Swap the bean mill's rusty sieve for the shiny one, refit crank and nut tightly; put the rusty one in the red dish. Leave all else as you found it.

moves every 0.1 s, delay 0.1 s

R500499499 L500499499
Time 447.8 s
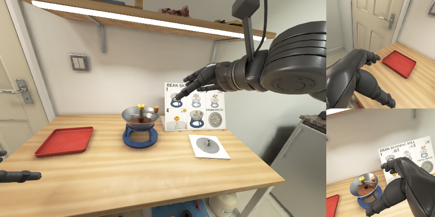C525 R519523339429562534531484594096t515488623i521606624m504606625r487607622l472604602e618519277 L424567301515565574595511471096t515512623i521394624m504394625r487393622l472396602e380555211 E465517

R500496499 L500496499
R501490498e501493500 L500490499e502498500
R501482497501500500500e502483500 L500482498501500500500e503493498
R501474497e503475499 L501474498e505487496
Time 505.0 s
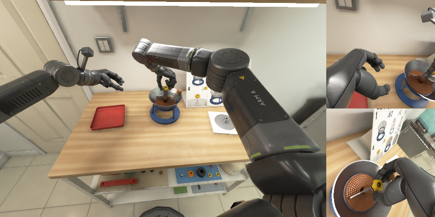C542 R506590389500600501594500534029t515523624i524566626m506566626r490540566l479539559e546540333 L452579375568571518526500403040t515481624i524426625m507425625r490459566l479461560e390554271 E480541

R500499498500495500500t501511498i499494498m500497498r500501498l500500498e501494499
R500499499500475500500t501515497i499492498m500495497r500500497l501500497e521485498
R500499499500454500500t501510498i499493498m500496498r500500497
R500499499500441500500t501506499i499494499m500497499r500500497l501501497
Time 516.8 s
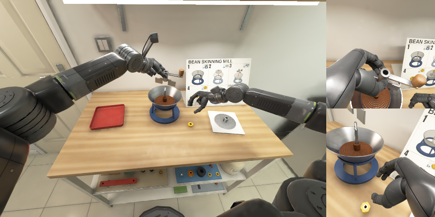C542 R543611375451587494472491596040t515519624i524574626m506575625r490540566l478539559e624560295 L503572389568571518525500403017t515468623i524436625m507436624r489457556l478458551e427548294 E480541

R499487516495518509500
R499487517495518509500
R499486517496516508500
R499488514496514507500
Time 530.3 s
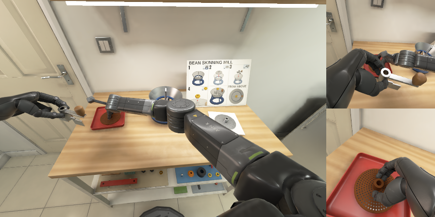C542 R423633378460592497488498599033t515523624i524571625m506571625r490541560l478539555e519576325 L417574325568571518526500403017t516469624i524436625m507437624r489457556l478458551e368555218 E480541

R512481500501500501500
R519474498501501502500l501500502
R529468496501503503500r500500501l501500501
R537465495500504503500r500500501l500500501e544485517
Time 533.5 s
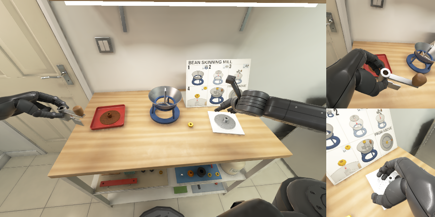C542 R578604364466585542581504558040t515519624i524574625m506575625r490540566l479539560e633553275 L417574325568571518526500403017t516469624i524436625m506437625r489457556l478458551e367555218 E480541

R546524501497505496500
R538526502497505496500
R525524504498504497500
R514520505
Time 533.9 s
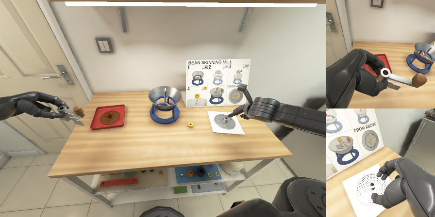C542 R596614364474588540585501553040t515519624i524574625m506575625r490540566l479539560e633552272 L417574325568571518526500403017t516469624i524436625m506437625r489457556l478458551e367555219 E480541

R504514505500501499500
R500509504
hold
R498501501
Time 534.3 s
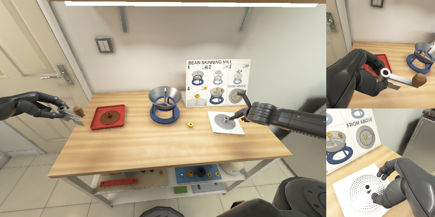C542 R598620366476588540586500551040t515519624i524574625m506575625r490540566l479539560e633553274 L417574325568571518526500403017t516469624i524436625m506437625r489457556l478458551e367555218 E480541

hold
R499499500
hold
R499500501
R498503502
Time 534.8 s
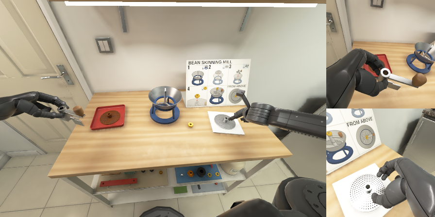C542 R598620366476588540586500551040t515519624i524574625m506575625r490540566l479539560e633553274 L417574325568571518526500403017t516469624i524436625m506437625r489457556l478458551e367555218 E480541

R497507504
R496512507
R495516509
R493519510
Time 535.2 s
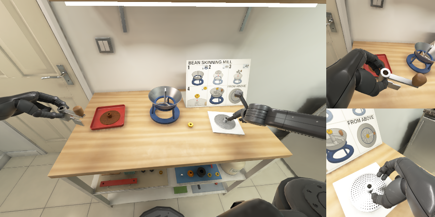C542 R597623368475588540586500551040t515519624i524574625m506575625r490540566l479539560e632554278 L417574325568571518526500403017t516469624i524436625m506437625r489457556l478458551e367555218 E480541

R494518509t500504500i500496500m500495500
R495515508
R496510506t500504500m500495500
R498506503t500503500i500497500
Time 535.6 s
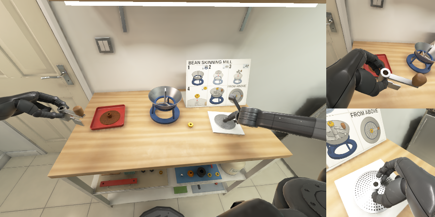C542 R595630371476588540586500551033t515522624i524571625m506570625r490540566l479539560e630557283 L417574325568571518526500403017t516469624i524436625m506437625r489457556l478458551e367555218 E480541

R498503501t500504499i500499500m500498499
Rt500500501m500499500
Rt500503500i500499500m500498500
Rt501511498i499495499m500494499r500500497l500500498
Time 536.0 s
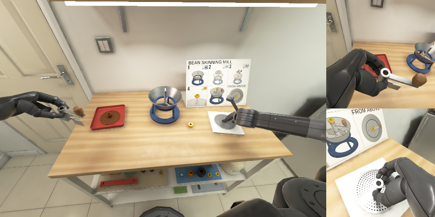C542 R594632372475588540586500551029t515525624i524569625m506568625r490540566l479539560e630557284 L417574325568571518526500403017t516469624i524436625m506437625r489457556l478458551e367555218 E480541

R500499500t500503500i500497500m500496500r499500500l500501500
Ri500497501m500496501r500500501l500500501
Rt499500500i500501500m500499500r500500501l500500501
Rt501510497i500497499m500496498r500500498l500500498
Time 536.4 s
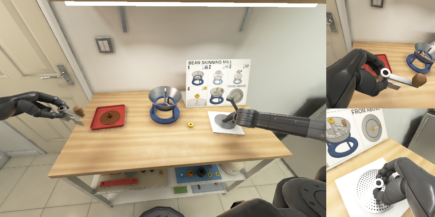C542 R594632372476588540586500551022t515528624i523566625m506564626r490540566l479539560e630557284 L417574325568571518526500403017t516469624i524436625m506437625r489457556l478458551e367555218 E480541

Rt502519494i499494498m500493496r500500497
Rt502520494i499492498m500491496r500500497l501500497
R500498500i499491498m499490496r500500497l501501497
R500496500i499490497m499489496r500500497
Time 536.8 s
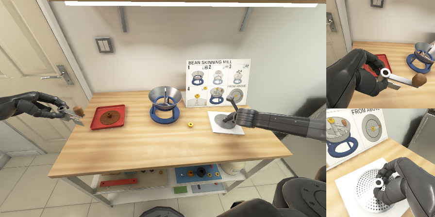C542 R594632372476588540586500551018t516532623i523565625m506564625r490540563l479539557e630557284 L417574325568571518526500403017t516469624i524436625m506437625r489457556l478458551e367555218 E480541

R500492500t501518494r500500497l501501498
R500487499r500500497l500500498
R500482499
R499479499r500501497l500500498
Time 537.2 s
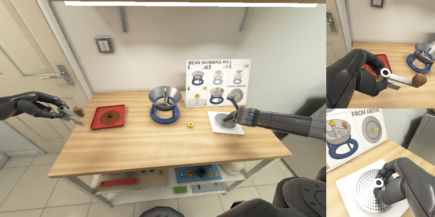C542 R595629372476588540586500551018t515532623i524565625m506563625r490540559l479540554e630556282 L417574325568571518526500403017t516469624i524436625m506437625r489457556l478458551e367555218 E480541

R498480500
R499484500
R500490500r500501499l500501499
hold
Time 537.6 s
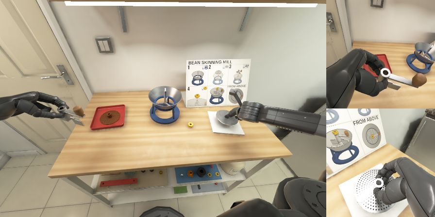C542 R594622372476588540586500551018t515532623i524565625m506563625r490541557l479540552e631555281 L417574325568571518526500403017t516469624i524436625m506437625r489457556l478458551e367555218 E480541

hold
Rr499501499l500501499
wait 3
R498499500
R498499501
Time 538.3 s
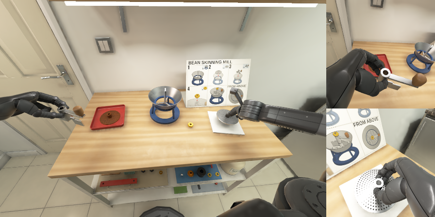C542 R594622372476588540586500551018t515532623i524565625m506563625r490542556l478542551e631555281 L417574325568571518526500403017t516469624i524436625m506437625r489457556l478458551e367555218 E480541

hold
hold
hold
R495496500500499499500
R489491500500497499500
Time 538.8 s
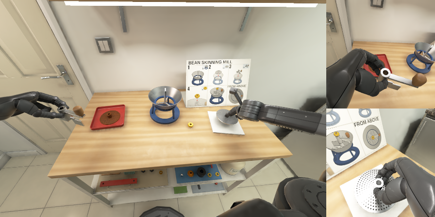C542 R594622372476588540586500551018t515532623i524565625m506563625r490542556l478542551e631556281 L417574325568571518526500403017t516469624i524436625m506437625r489457556l478458551e367555218 E480541

R478483502500493499500
R470476503500490500500
R461470506500487500500
R455467507500486500500
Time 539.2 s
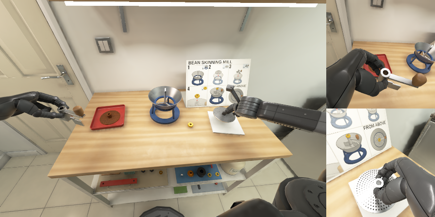C542 R585615373472588538580500559018t515532623i524565625m506563625r490542556l478542551e630556283 L417574325568571518526500403017t516469624i524436625m506437625r489457556l478458551e367555218 E480541

R450465509500486500500
R450466510500486499500
R450466511500485499500
R451467511500485500500
